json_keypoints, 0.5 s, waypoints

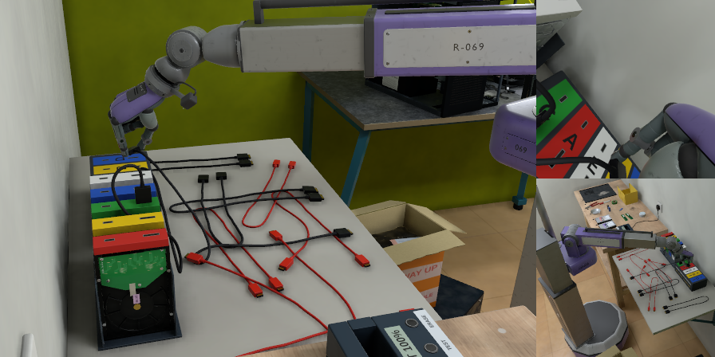R 590 -565 145, -12 -28 -95, 95 -32 -2, 0, tips 12 35 121, 25 65 123, 7 33 70, -8 29 63, -17 31 56. Base. Camera 1006 476 604, -52 -74 -43, -82 57 2
{"arm": {"points": [604.2, -531.2, 259.2, 580.5, -562.0, 145.2, 599.4, -568.5, 144.8], "thumb": [12.4, 34.5, 120.8], "index": [24.9, 64.7, 123.2], "middle": [7.4, 32.5, 69.7], "ring": [-7.7, 29.1, 63.3], "little": [-17.1, 30.7, 56.0]}, "base": [0.0, 0.0, 0.000]}

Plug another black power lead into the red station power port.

{"arm": {"points": [582.2, -581.1, 253.3, 585.7, -538.0, 140.9, 604.5, -544.7, 140.7], "thumb": [21.6, 65.3, 104.8], "index": [20.9, 31.7, 109.2], "middle": [7.4, 32.5, 69.6], "ring": [-8.2, 28.9, 63.3], "little": [-17.1, 30.8, 55.6]}, "base": [-0.1, 0.1, 0.000]}
